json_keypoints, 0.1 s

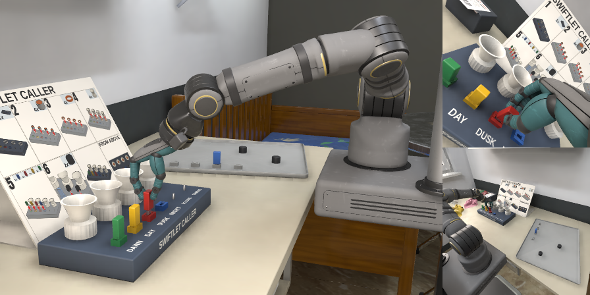R 461 369 91, 1 1 -100, 100 -7 1, 7, tips 13 28 104, 21 48 105, 5 49 105. Base. Camera 68 1139 395, 30 -92 -24, -95 -31 1
{"arm": {"points": [460.5, 368.4, 210.7, 447.6, 370.4, 90.6, 474.8, 368.5, 90.8], "thumb": [12.6, 28.4, 104.2], "index": [20.7, 47.5, 105.3], "middle": [4.8, 48.9, 104.9]}, "base": [0.0, 0.0, 0.000]}

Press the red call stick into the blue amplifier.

{"arm": {"points": [460.4, 368.1, 202.3, 451.1, 369.7, 82.2, 471.1, 368.3, 82.3], "thumb": [14.6, 41.7, 99.8], "index": [18.4, 40.5, 102.7], "middle": [4.6, 43.9, 102.7]}}
